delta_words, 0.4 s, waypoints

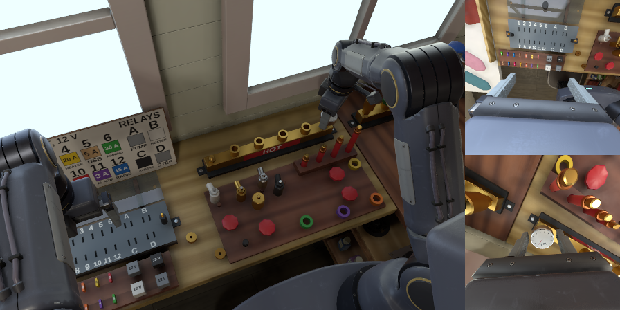R 271 813 630, 0 100 1, -57 0 -82, 57. L -252 607 225, 0 100 0, 94 0 35, 110. Base. Camera 884, 1 85 53, 100 -1 0

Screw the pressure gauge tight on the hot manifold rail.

R right 1 away 1 ccw 29 L right 0 tipaway 0 B500500500
